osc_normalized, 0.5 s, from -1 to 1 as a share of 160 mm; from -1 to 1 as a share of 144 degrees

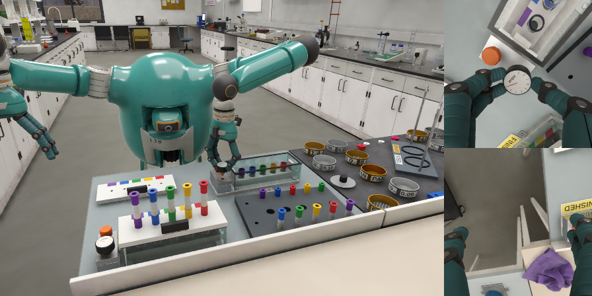R 553 -316 237, 1 0 -100, 0 100 0, 126, tips 0 -75 146, 12 74 147, -12 74 147. L 415 170 105, -4 -1 -100, 75 66 -4, 29, tips 0 24 145, 12 -23 147, -12 -22 147. Camera 1217 45 527, -90 14 -41, 15 99 1

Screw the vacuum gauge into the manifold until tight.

[0.000, 0.000, 0.000, 0.000, 0.000, 0.000, -1.00, 0.000, 0.000, 0.000, 0.000, 0.000, 0.000, 0.000, 0.000, 0.000, 0.001, -0.001, -0.083, 0.000, 0.000, 0.000, 0.77, 0.000, 0.000, 0.000, 0.000, 0.000, 0.000, 0.000, 0.000, 0.000]
